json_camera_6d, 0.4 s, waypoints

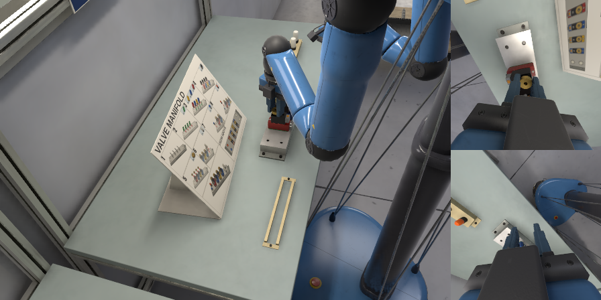R 359 -302 1345, 8 67 73, 64 53 -56, 33. L 160 -128 1247, 9 68 73, -75 -44 50, 25. Base. Camera 953, -9 -68 -73
{"right": {"position": [0.359, -0.302, 1.345], "rotation": [0.766, -0.516, 0.384, 0.637, 0.530, -0.559], "gripper": 0.033}, "left": {"position": [0.160, -0.128, 1.247], "rotation": [-0.658, 0.590, -0.467, -0.748, -0.442, 0.496], "gripper": 0.025}, "base": [0.000, 0.000, 0.000]}

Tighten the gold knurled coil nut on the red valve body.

{"right": {"position": [0.358, -0.302, 1.345], "rotation": [0.767, -0.516, 0.381, 0.635, 0.529, -0.563], "gripper": 0.033}, "left": {"position": [0.160, -0.129, 1.246], "rotation": [-0.991, -0.018, 0.134, 0.103, -0.738, 0.667], "gripper": 0.000}, "base": [0.000, 0.000, -0.001]}
